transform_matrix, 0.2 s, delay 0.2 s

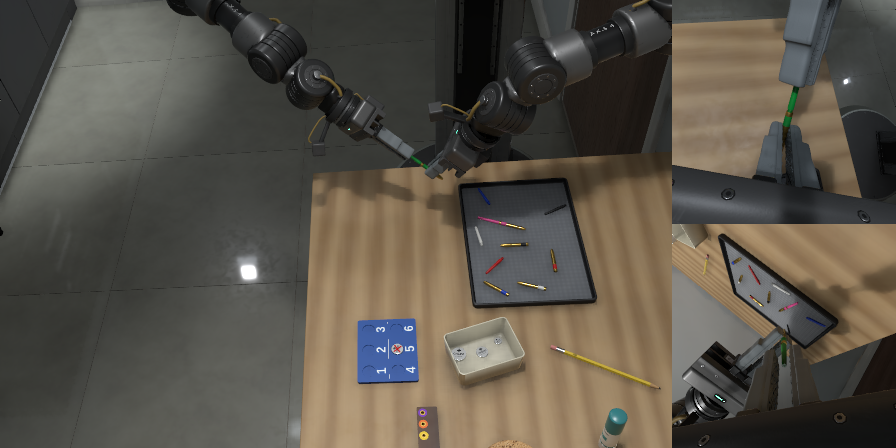R 535 -88 148, 14 81 -57, -57 -41 -71, 13. L 545 -33 120, -10 -56 -82, -98 18 0, 6. Camera 1509 87 1106, -62 -21 -75, -20 97 -10
right matrix: 0.807 -0.574 0.139 0.535 -0.428 -0.406 0.807 -0.088 -0.407 -0.711 -0.573 0.148; gripper: 0.013
left matrix: -0.148 -0.984 -0.099 0.545 -0.806 0.178 -0.564 -0.033 0.573 -0.004 -0.820 0.120; gripper: 0.006

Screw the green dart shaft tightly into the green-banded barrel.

right matrix: 0.807 -0.574 0.140 0.535 -0.429 -0.407 0.806 -0.088 -0.406 -0.710 -0.575 0.148; gripper: 0.000
left matrix: -0.148 -0.984 -0.098 0.545 -0.806 0.178 -0.564 -0.033 0.573 -0.004 -0.820 0.120; gripper: 0.000
